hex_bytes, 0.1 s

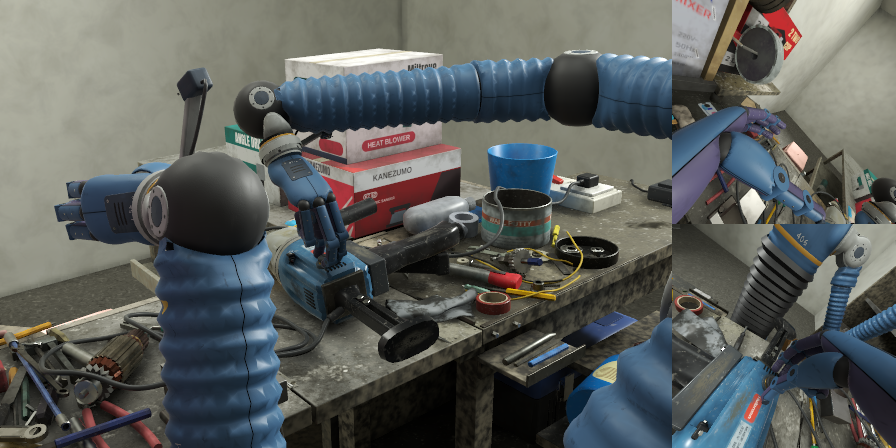R -33 392 981, 13 99 4, 45 -2 -89, 30, tips 15 19 144, 23 64 143, 6 64 142, -9 31 70. L -197 197 708, 2 17 99, 99 -15 1, 116, tips 15 27 139, 23 -111 142, 6 -111 142, -11 -111 137. Camera 510, -1 33 94, 100 4 0

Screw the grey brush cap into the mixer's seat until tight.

801800800800800800C2280080F8018007E780080D7E77FF8008008008007FA7FD800800800000800800800800800800800800800800800800
